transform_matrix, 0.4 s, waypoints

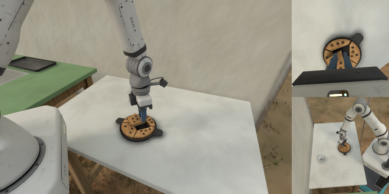R 450 124 55, 1 0 -100, -11 -99 0, 19. Base. Camera 270 -317 469, 34 76 -56, 90 -43 -3
matrix: 0.994 -0.109 0.006 0.450 -0.109 -0.994 0.003 0.124 0.006 -0.003 -1.000 0.055; gripper: 0.019
base: 0.000 0.000 0.000

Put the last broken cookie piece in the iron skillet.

matrix: 0.994 -0.108 0.006 0.450 -0.108 -0.994 0.003 0.124 0.006 -0.004 -1.000 0.055; gripper: 0.008
